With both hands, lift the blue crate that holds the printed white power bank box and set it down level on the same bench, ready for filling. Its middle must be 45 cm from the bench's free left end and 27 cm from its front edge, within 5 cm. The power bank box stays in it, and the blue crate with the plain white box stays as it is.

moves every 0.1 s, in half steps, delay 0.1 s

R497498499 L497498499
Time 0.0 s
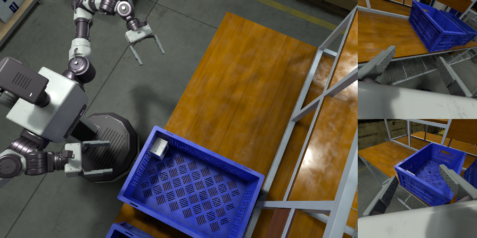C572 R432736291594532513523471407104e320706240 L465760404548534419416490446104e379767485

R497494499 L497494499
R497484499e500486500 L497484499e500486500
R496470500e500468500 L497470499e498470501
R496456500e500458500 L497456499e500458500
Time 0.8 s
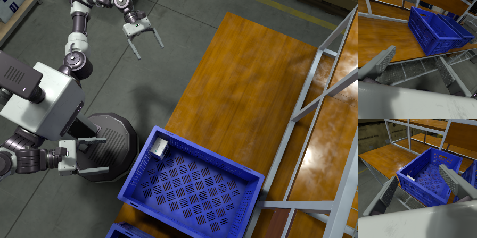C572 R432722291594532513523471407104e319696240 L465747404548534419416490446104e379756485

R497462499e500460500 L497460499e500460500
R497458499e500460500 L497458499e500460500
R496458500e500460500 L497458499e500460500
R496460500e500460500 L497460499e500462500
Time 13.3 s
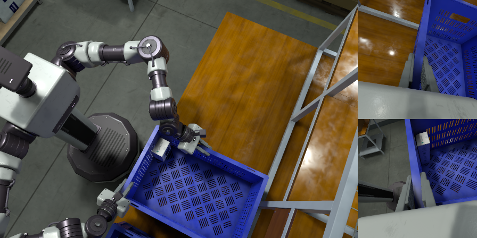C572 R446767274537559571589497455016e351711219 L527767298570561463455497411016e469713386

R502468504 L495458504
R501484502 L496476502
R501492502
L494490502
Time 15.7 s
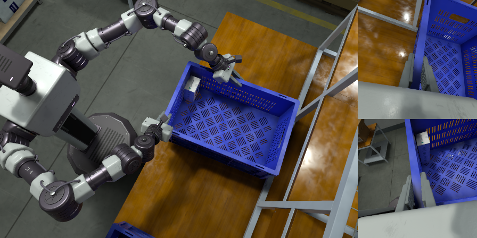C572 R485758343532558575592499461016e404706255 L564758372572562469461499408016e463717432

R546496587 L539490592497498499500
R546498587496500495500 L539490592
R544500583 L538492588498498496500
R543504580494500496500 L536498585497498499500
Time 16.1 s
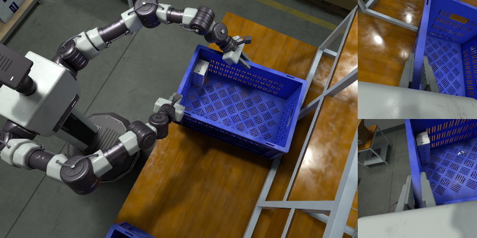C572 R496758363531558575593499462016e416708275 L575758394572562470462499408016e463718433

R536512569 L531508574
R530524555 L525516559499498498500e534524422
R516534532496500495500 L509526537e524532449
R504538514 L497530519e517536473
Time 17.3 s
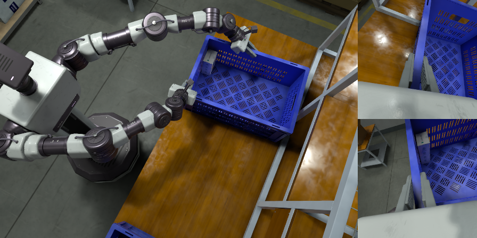C572 R507772382531558576593499463016e424722299 L586772413573562471463499407016e469727422

hold
hold
R494500496500500500540 L488500498500500500540
R494498496500500500540 L488498498500500500540
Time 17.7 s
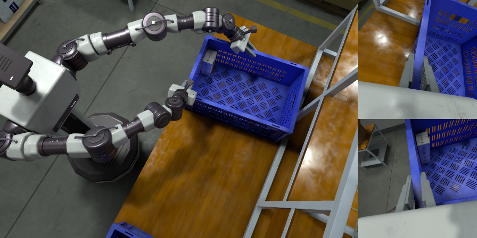C572 R507772382530558576593499463016e424722300 L586772414573562471463500407016e469727422

R494496496499500498540 L488496498500500500540
R496492495499500498540 L488492497500500500540
R493482494500500500540 L484480498500500500540
R490466487 L477466503500500500533
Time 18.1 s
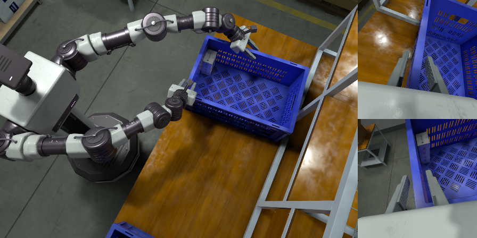C572 R507772382530558576593499463044e424722299 L585771414573562471463500407044e469727421

R484446472 L463446509
R477430456 L449430513
R472428445 L438424518
R470434441 L436430519
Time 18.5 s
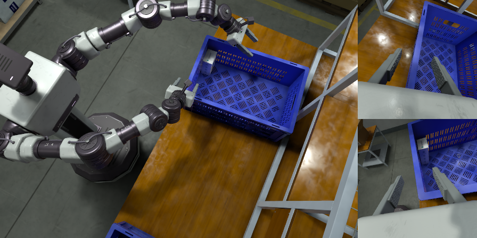C572 R504760375530558576593499463071e422715293 L578759416573562471463500407072e463719433

R476450449 L446446516
R484466461 L462464512
R491482480 L479484507
hold
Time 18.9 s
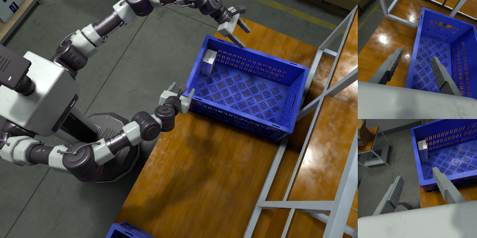C572 R500750365531558576593499463071e417707282 L569749420573562471463500407072e455714444

R496498500
L495496498
hold
hold
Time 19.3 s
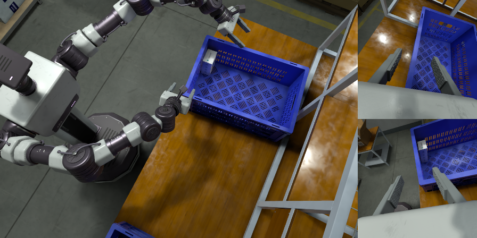C572 R500750365530558576593500463071e417706281 L569749420573562471463500407072e455714445

hold
L496498495
R494500496 L495498493
L493496494
hold
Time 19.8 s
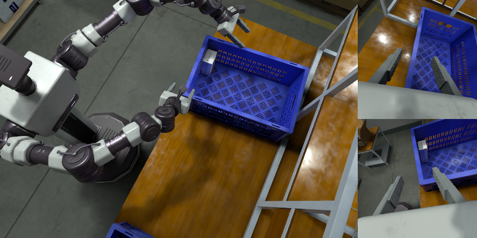C572 R500750365530558576593499463071e417706281 L569749420573562471463500407072e455714445

hold
hold
hold
hold
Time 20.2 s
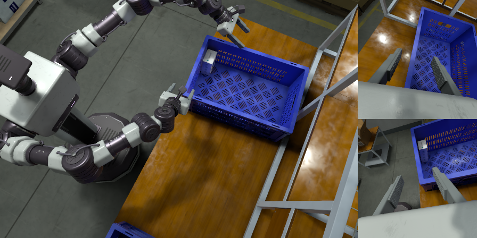C572 R499750364530558576593499463071e417706281 L568749419573562471463500407072e454714445

hold
hold
hold
hold
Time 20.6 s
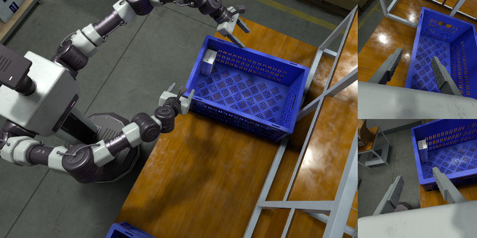C572 R499750364530558576593499463071e417706281 L568749419573562471463500407072e454714445

hold
hold
hold
hold
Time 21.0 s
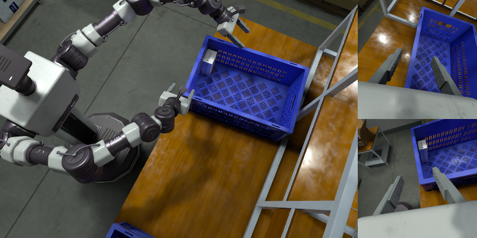C572 R499750364530558576593499463071e417706281 L568749419573562471463500407072e454714445

done
